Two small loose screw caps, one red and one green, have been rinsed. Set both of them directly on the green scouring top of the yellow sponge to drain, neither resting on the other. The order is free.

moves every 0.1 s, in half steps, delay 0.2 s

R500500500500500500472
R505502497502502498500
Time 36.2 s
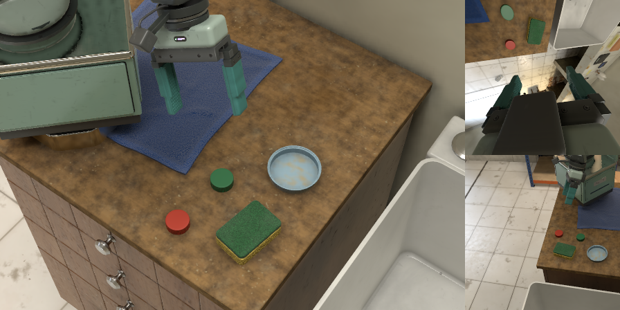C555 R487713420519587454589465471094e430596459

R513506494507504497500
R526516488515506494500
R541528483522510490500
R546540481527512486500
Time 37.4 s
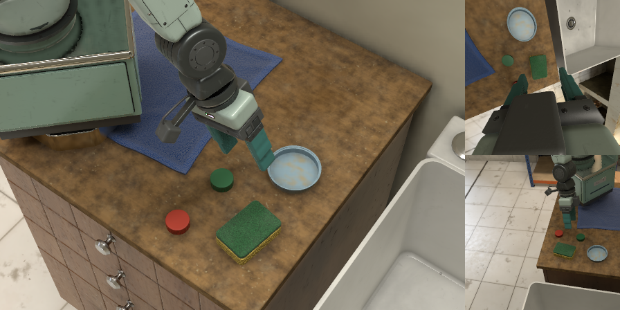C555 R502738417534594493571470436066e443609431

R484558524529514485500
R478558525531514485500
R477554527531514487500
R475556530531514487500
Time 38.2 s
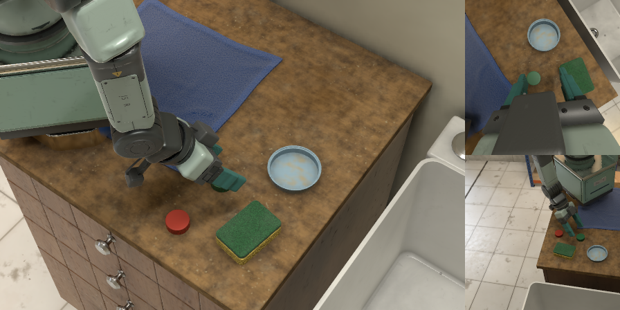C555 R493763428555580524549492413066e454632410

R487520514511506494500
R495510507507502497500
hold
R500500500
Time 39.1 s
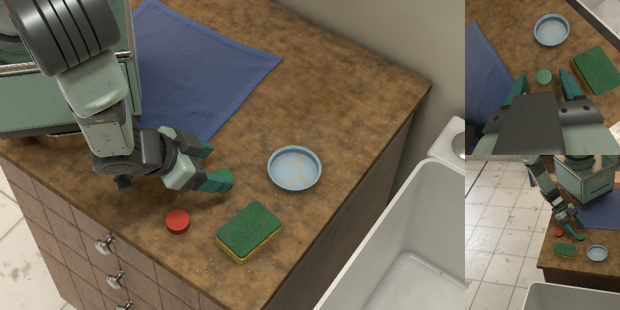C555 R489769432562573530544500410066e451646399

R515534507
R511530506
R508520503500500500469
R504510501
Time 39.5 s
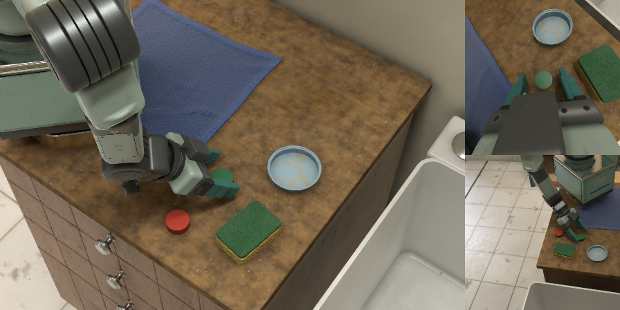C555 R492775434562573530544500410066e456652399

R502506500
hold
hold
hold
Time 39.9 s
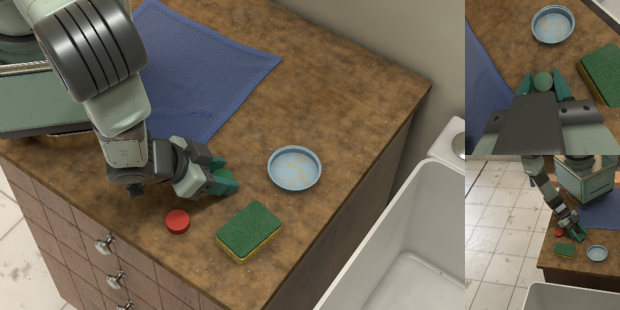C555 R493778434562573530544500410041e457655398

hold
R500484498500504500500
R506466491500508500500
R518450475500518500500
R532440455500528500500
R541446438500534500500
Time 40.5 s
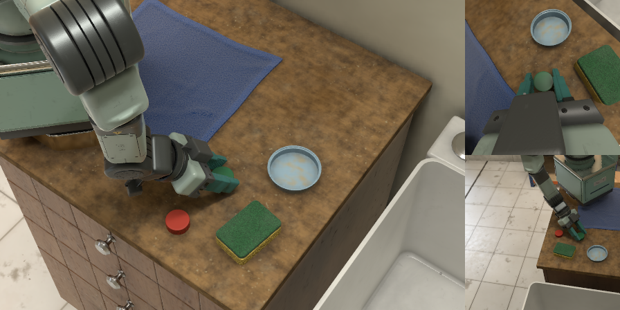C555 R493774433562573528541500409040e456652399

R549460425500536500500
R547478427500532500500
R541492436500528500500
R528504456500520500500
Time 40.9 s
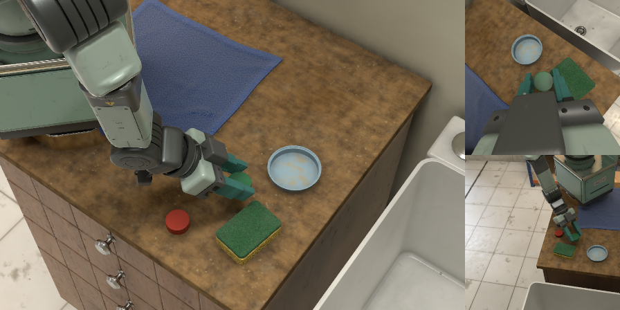C555 R502763421567573513519500402040e453640404

R514510478498512500500
R506508491498506500500
hold
hold
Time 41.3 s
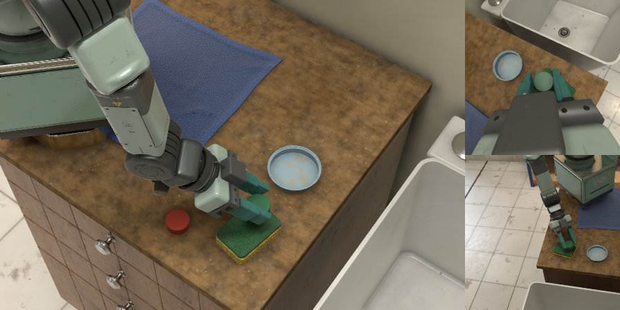C555 R508763411568573502503500400040e454640404

hold
R500510500
R500518500
R500520500
R500518500
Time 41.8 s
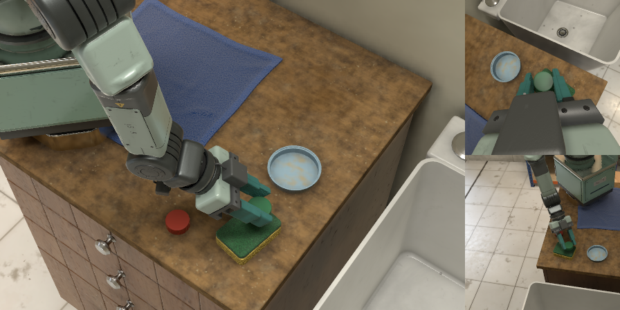C555 R509764410568573502502500400040e455641404

R500516500
R500510500
hold
R500502500500500500518
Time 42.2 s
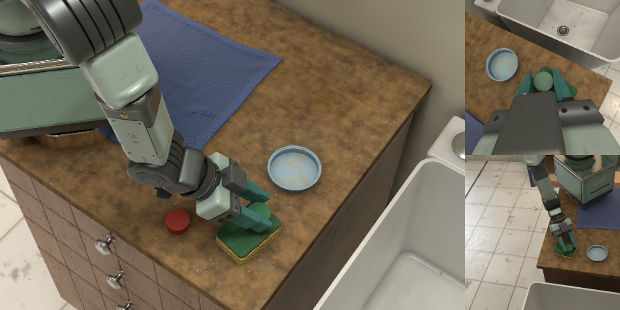C555 R509768410568573502502500400040e456645403

hold
hold
hold
hold
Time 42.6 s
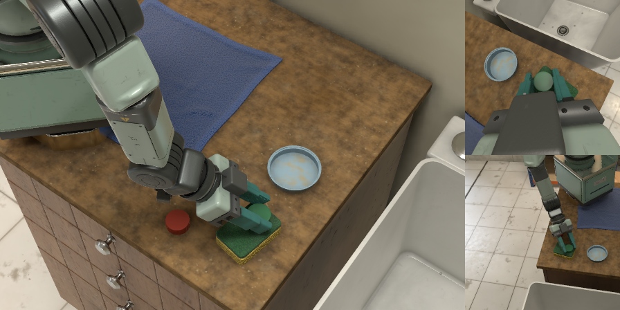C555 R509769410568573502503500400044e457646402

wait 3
R496490501
R488478502e492476509
R461472502
R435472501500500500508
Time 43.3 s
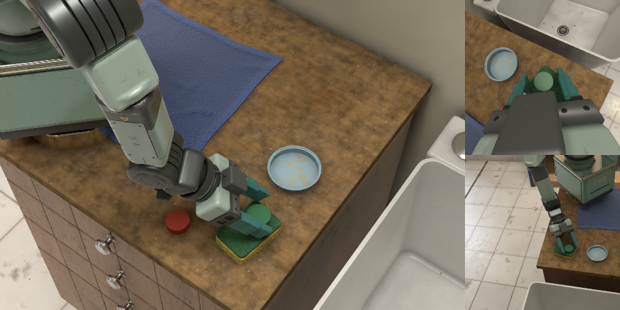C555 R508768410568573502502500400058e456645403

R416482502
R408494505
R406506504
R412514505
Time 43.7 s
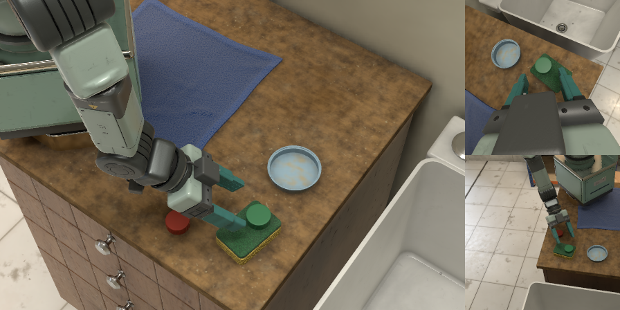C555 R496763411568573501502500400066e449639402

R420518505
R437522503
R463520502e487524484
R482518501
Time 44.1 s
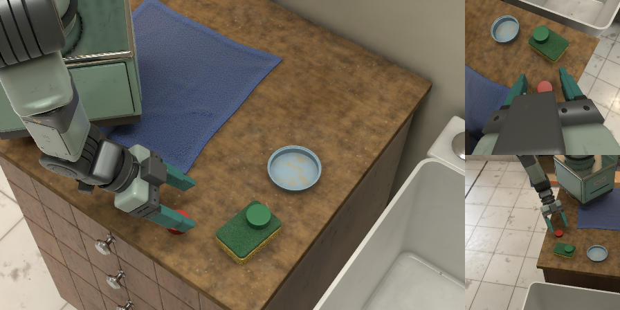C555 R476765412568573501502500400066e437642396

R494510501500500502500
hold
hold
hold
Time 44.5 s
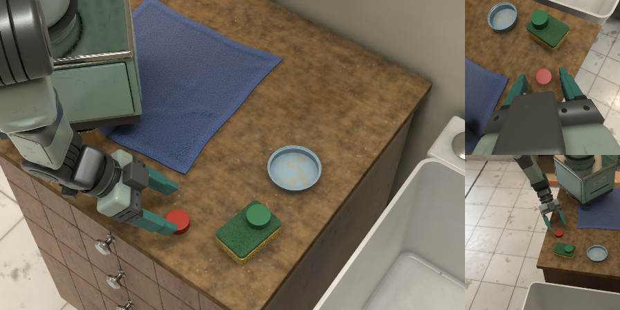C555 R471769412568573501502500400066e435646393

R508512499
R514526498
R516534501
R516534501
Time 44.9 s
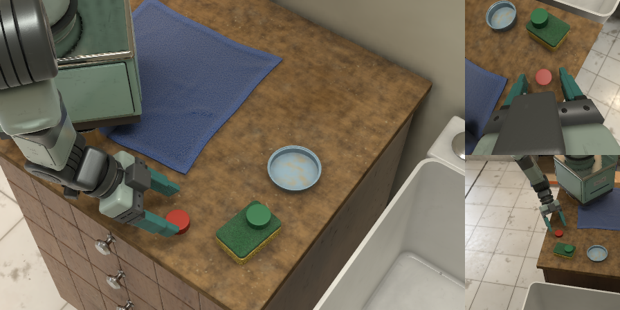C555 R472771412568573501502500400066e436647393

R512526500
R506514499500500500469
R502506500
R500504500
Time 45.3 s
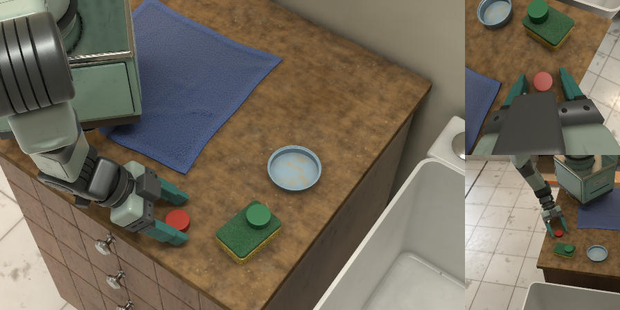C555 R475777412568573502502500400066e439655391

hold
hold
hold
hold
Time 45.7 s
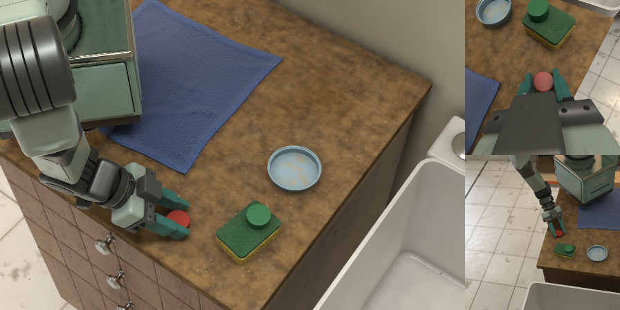C555 R475778412568573502503500400040e440656390

hold
R502486500
R509468497500498500500
R526450490500492500500
R548440482500484500500
R569446473500482500500
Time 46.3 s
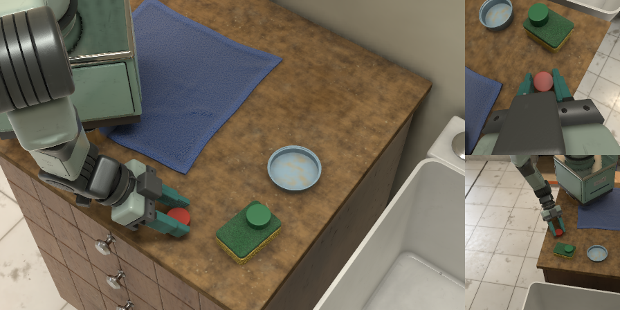C555 R476774412568573502503500400040e439652392

R582460469500482500500e517458531
R580476471500484500500e521482518
R567492473500486498500e519500507
R544504481500492498500e514512498
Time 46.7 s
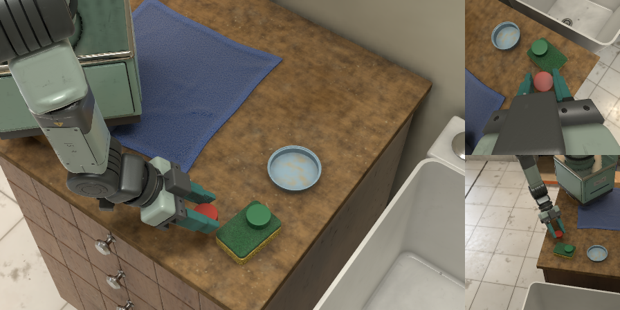C555 R489763407567574510515500401040e441639399

R526510490500494500500e509514495
R509508497
hold
hold
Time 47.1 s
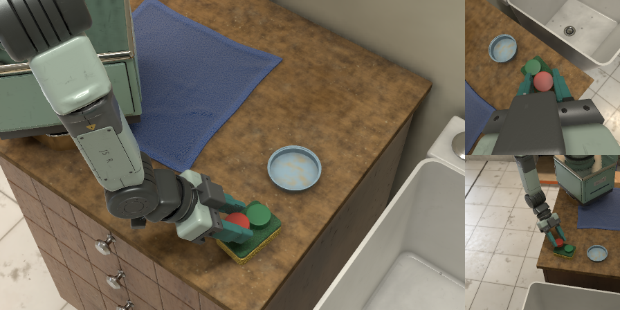C555 R500763403566573516523500403040e444640399

R500500500
hold
R500506500500504500500
R500512500500506500500
R500516502500508500500
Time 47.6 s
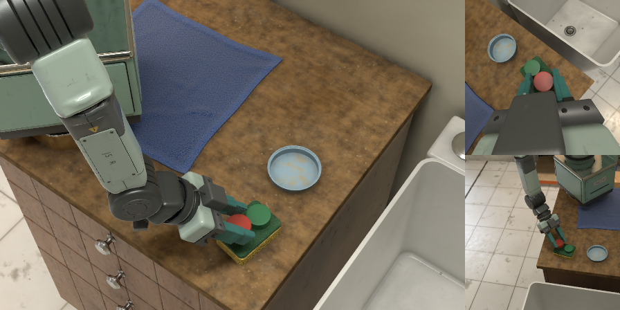C555 R500764403566573516523500403040e445641399

R500516500500510500500
R498516500500510500500
R498514500500508500500
R500508500500506500500
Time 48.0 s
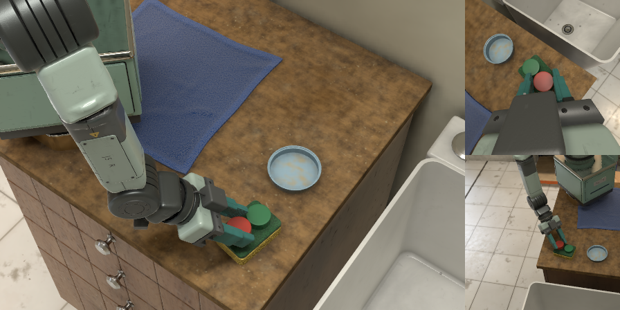C555 R500767403567573512517500402040e446643398

R500504500
R500504500
R500502500500500500518
hold
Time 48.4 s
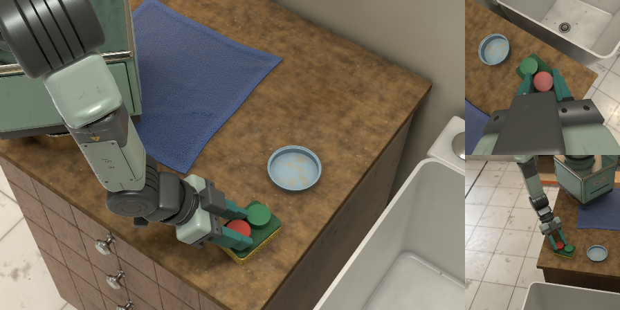C555 R500769403567573509513500401040e447645398

R500500500
hold
hold
hold
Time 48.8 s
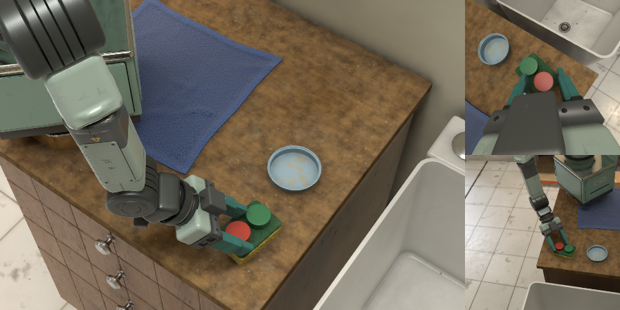C555 R500769403567573509513500401058e447645398

R500486500
R496470499500500500536
R482444497
R468426495
R456420495
R452428494
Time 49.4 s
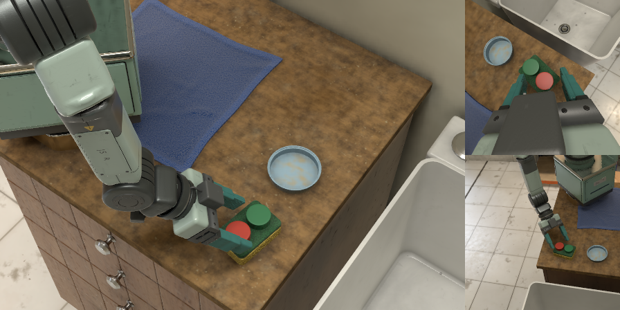C555 R499762402567573509513500401076e444639400

R460446495
R474466498
R488486498
hold
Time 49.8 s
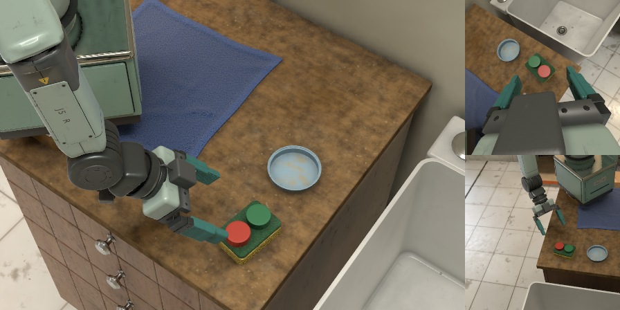C555 R489747401567574509513500401094e433625407

hold
hold
hold
hold
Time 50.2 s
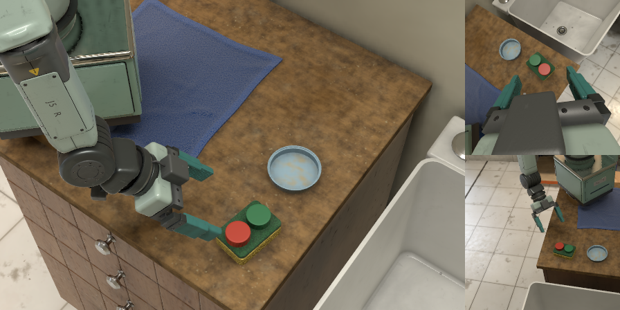C555 R488745401567573509513500401094e432623408

hold
hold
hold
hold
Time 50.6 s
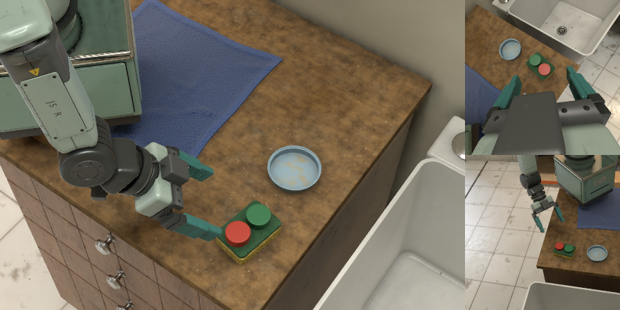C555 R488745401567573509513500401094e432623408

hold
hold
hold
hold
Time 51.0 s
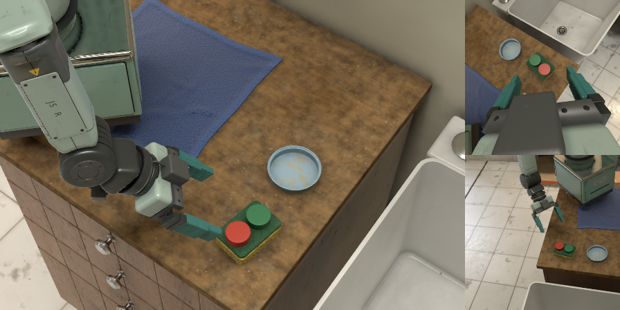C555 R488745401567573509513500401094e432623408

done
